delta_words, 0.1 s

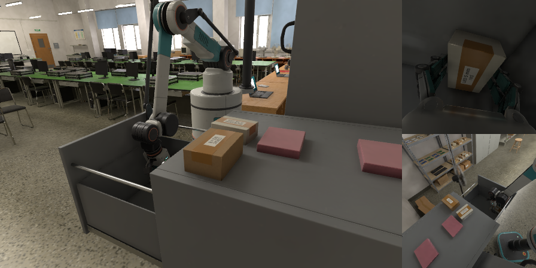R -160 535 826, 18 93 31, -88 1 47, 96. Camera 569, -1 38 92, 100 3 0

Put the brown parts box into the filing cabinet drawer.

R left 1 up 10 tipaway 0
